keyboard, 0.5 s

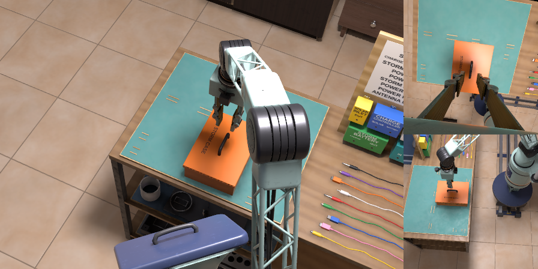R 141 1556 1064, 0 100 0, 91 0 -41, 40. Base. Camera 2612, 3 84 54, 100 -4 0

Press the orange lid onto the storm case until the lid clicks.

> r6
